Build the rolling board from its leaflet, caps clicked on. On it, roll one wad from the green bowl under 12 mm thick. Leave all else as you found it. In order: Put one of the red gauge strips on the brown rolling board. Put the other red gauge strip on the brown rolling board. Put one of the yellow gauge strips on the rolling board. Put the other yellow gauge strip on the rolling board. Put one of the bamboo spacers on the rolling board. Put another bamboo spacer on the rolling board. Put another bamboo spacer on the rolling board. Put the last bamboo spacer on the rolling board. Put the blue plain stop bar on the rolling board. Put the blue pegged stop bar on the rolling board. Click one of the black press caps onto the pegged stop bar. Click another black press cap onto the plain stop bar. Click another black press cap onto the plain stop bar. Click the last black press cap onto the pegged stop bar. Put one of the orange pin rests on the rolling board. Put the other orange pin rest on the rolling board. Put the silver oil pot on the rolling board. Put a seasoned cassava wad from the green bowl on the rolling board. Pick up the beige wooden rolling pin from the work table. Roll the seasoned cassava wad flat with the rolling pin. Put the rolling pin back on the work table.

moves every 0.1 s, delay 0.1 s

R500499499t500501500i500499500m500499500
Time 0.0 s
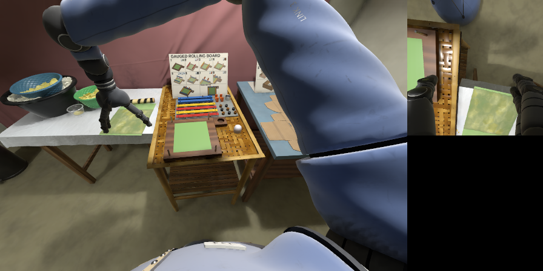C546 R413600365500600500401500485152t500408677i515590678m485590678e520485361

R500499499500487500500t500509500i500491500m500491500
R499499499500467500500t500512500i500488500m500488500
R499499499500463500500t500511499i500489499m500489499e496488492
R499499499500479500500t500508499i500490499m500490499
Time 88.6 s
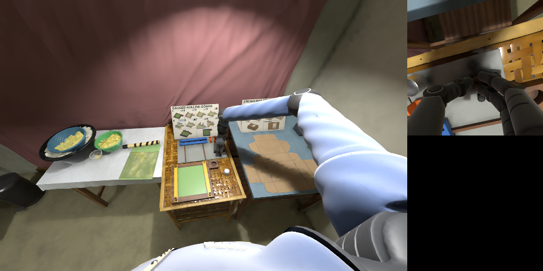C546 R532724425500600500481500402007t500485676i515515678m485514678e604575369

R500471499
R498461497e505478502
R490459490
R480463481
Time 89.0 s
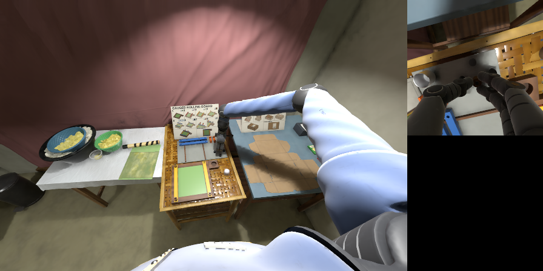C546 R532713425499600501481500402007t500485676i515514678m485514678e607569369

R470478471499500499500
R463492465
R459499462e480506507
R460500462e479504507
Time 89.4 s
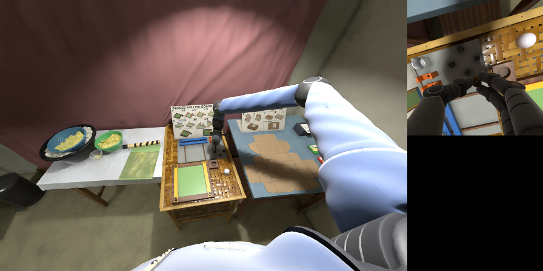C546 R518704413500600500481500402007t500485676i515514678m485514678e603565371

R461499461
R463500463
R472506473
R484511484
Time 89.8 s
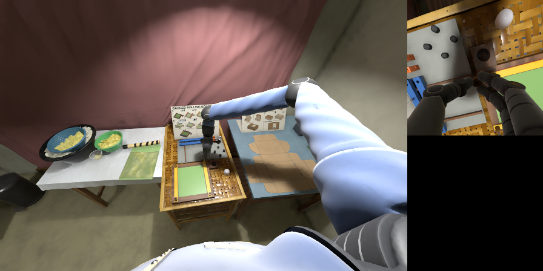C546 R503704397500600500481500402007t500485676i515514678m485514678e595568374

R493508493
hold
hold
hold
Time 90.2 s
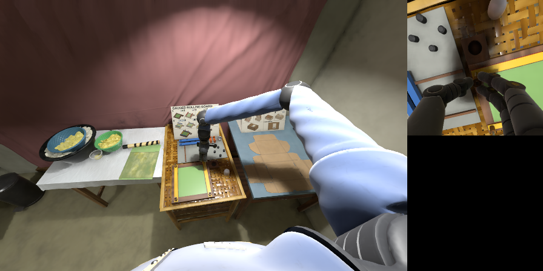C546 R500708395500600500481500402007t500485676i515514678m485514678e593570374

R499502499
R499505499
R500507499
R500508499
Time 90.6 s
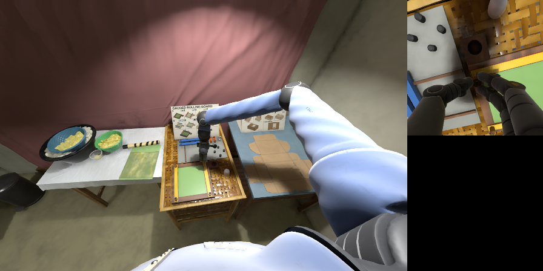C546 R500709395500600500481500402007t500485676i515514678m485514678e593572374

R500513499
R499517499
R499518499
R499516499t500504499i500496499
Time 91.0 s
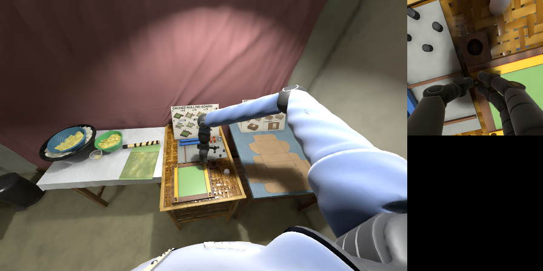C546 R500716395500600500481500402007t500485676i515514678m485514678e591576374

R499509499t500501500i500499500m500499500
Rt500499500i500501500m500501500
Rt500498500i500502500m500502500
Rt500497500i500503500m500504500
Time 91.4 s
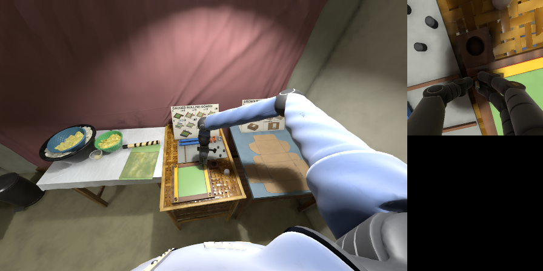C546 R500719395500600500481500402009t500483677i515515678m485515678e591578373

Rt500496500i500504500m500505500
Rt500496500i500504500m500505500
Rm500503500
hold
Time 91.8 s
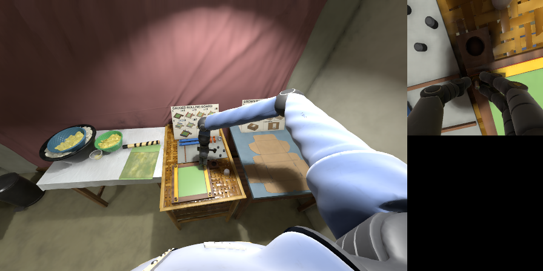C546 R500719395500600500481500402018t500479677i515519678m485520678e591578373

hold
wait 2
R500489499e502492501
R499477499
R497465503501499500500
